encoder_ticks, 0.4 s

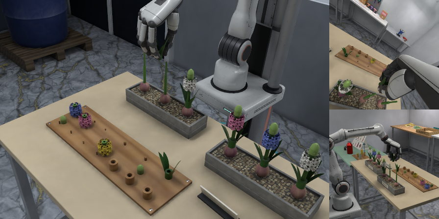R joints -6 -18 107 -26 65 -4, 529 43 265, -1 0 -100, 100 -9 -1, 12, tips 21 50 176, 30 82 178, 6 84 178, -18 78 173, -40 81 155. Torso joints 339. Base. Camera 1207 818 764, -55 -60 -58, -75 66 3
1980,1843,3262,1750,2789,2004,12,21,50,176,30,82,178,6,84,178,-18,78,173,-40,81,155,339,0,0,2048

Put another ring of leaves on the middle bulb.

1969,1806,3300,1741,2790,2018,0,23,57,174,29,78,176,6,81,176,-18,79,173,-40,81,155,339,0,0,2048
